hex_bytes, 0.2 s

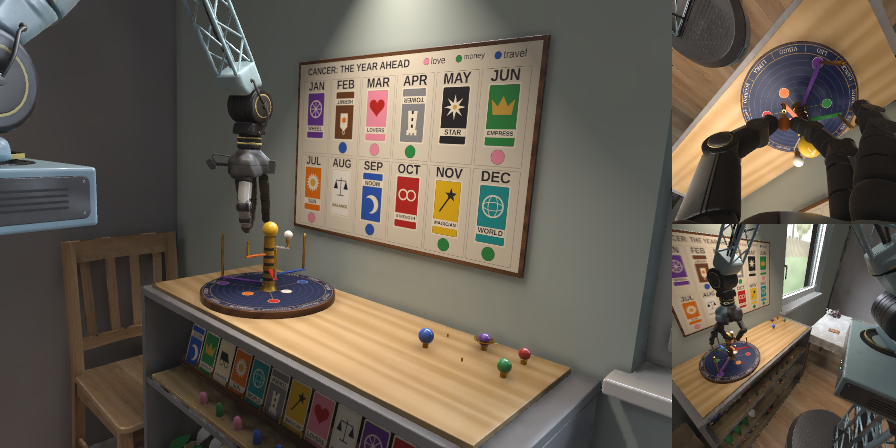R -208 205 1214, -1 100 0, 2 0 100, 14, tips 0 -19 175, 30 97 175, 0 17 177, -30 97 175. Camera 1301, 1 16 99, 100 -5 0

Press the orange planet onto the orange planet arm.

7FE8028A2800800800FFD8008227EE8007F47FF8007D57E28007EA80A
